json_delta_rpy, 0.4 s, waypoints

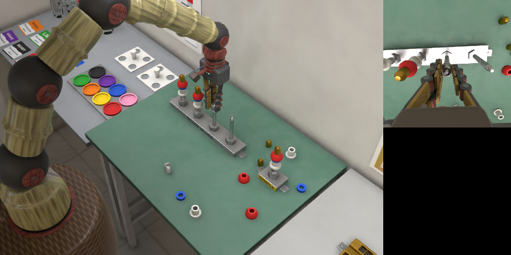R 672 4 141, 1 0 -100, -1 -100 0, 19. Base. Camera -88 -809 1203, 43 53 -73, 76 -65 -3

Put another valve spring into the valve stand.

{"arm": {"position": {"x": 0.1, "y": -0.3, "z": -60.9}, "grip": 0.23}}
